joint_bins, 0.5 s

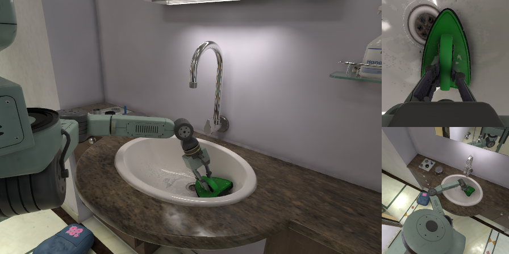R joints -60 85 97 100 91 60 71, 794 9 735, 26 -32 -91, 89 -27 36, 20. Torso joints 617. Base. Camera 138 -419 1269, 73 58 -36, 63 -77 4

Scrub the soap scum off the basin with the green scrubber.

141 132 124 128 92 164 168 3 128 128 128 128
